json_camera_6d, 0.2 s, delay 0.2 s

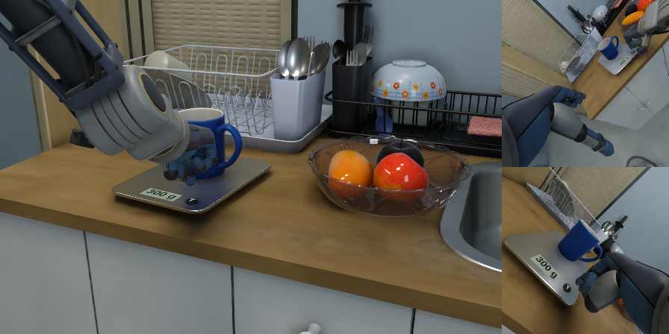R -83 18 760, 7 76 65, 42 -61 67, 0, tips 17 37 68, 14 40 105, 5 36 62, -8 34 56. L -408 -121 608, 1 94 35, -42 32 -85, 81, tips 13 10 103, 18 -89 104, 3 -89 105, -11 -90 102. Camera 340, -1 -94 -35
{"right": {"position": [-0.083, 0.018, 0.760], "rotation": [-0.905, -0.222, 0.364, 0.419, -0.611, 0.671], "gripper": 0.000, "thumb": [0.017, 0.037, 0.068], "index": [0.014, 0.040, 0.105], "middle": [0.005, 0.036, 0.062], "ring": [-0.008, 0.034, 0.056]}, "left": {"position": [-0.408, -0.121, 0.608], "rotation": [0.906, 0.139, -0.399, -0.422, 0.324, -0.846], "gripper": 0.081, "thumb": [0.013, 0.010, 0.103], "index": [0.018, -0.089, 0.104], "middle": [0.003, -0.089, 0.105], "ring": [-0.011, -0.090, 0.102]}}

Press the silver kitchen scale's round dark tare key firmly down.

{"right": {"position": [-0.083, 0.020, 0.764], "rotation": [-0.905, -0.222, 0.364, 0.419, -0.613, 0.670], "gripper": 0.000, "thumb": [0.018, 0.037, 0.068], "index": [0.014, 0.040, 0.104], "middle": [0.005, 0.037, 0.062], "ring": [-0.008, 0.034, 0.055]}, "left": {"position": [-0.407, -0.121, 0.608], "rotation": [0.906, 0.139, -0.399, -0.423, 0.325, -0.846], "gripper": 0.081, "thumb": [0.013, 0.010, 0.103], "index": [0.018, -0.089, 0.104], "middle": [0.003, -0.089, 0.105], "ring": [-0.011, -0.090, 0.102]}}
